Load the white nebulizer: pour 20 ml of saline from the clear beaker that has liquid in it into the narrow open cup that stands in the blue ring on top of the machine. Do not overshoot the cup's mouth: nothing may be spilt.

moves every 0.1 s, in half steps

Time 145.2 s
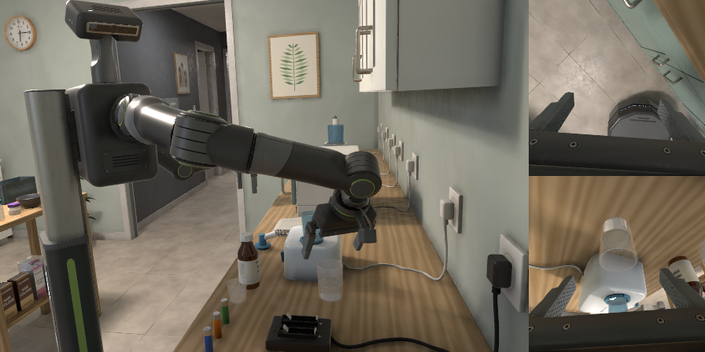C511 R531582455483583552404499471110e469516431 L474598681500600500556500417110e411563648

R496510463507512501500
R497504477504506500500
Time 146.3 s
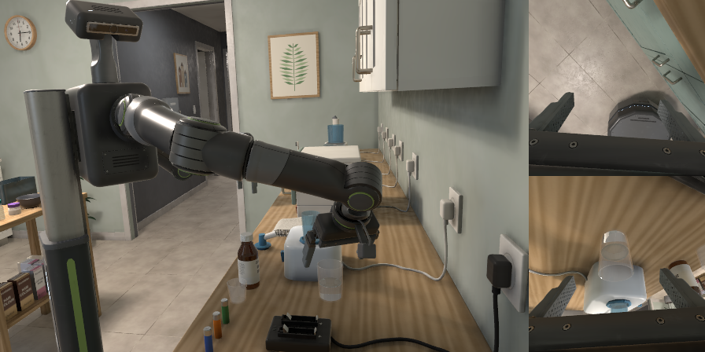C511 R531584450486582556403500475110e468519431 L474598681500600500556500417110e411563648

hold
hold
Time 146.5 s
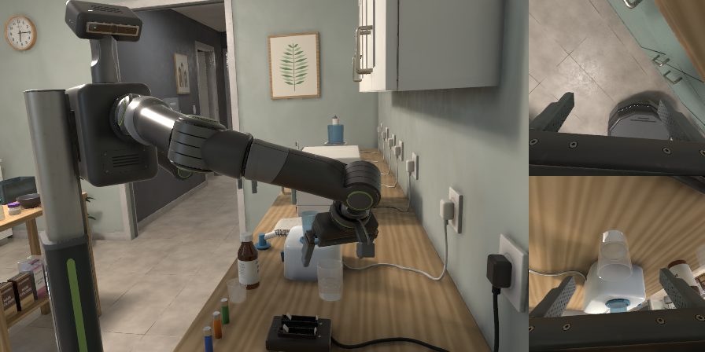C511 R530584450486582556403500475110e468518431 L474598681500600500556500417110e411563648

R497506506
R495518512
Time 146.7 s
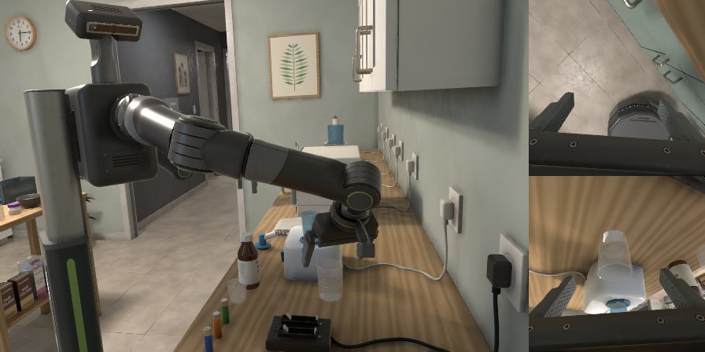C511 R530584451486582556403500475110e468519431 L474598681500600500556500417110e411563648

R494536519
R495550525499502498496
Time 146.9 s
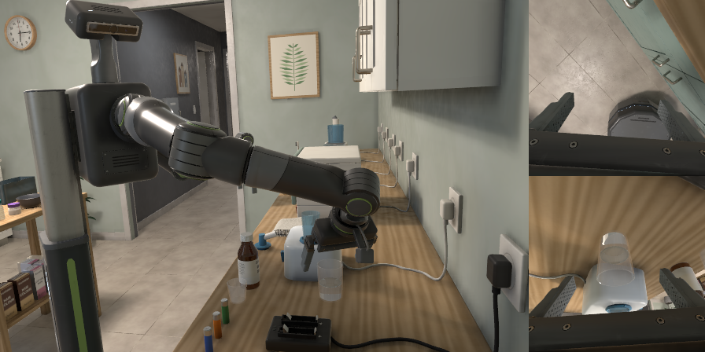C511 R530588453486582556403500475110e468522431 L474598681500600500556500417110e411563648

R495554528
R494552526
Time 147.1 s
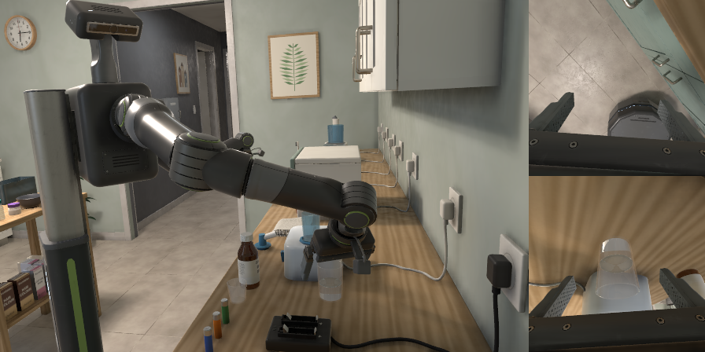C511 R530595456486582556403500476110e467528432 L474598681500600500556500417110e411563648

R494544519
R494532514
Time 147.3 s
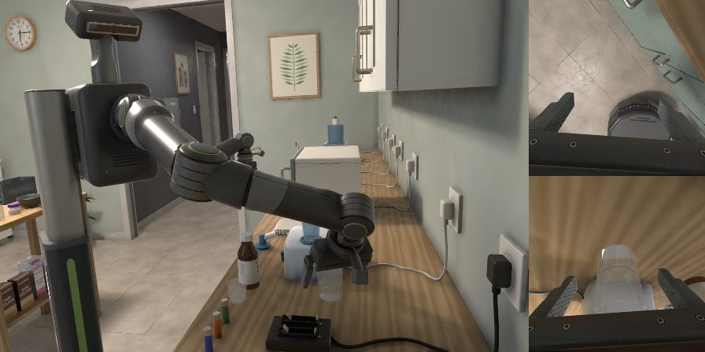C511 R530599457486582556403500476106e467532434 L474598681500600500556500417110e411563648

R494520510500500500496
R494512506
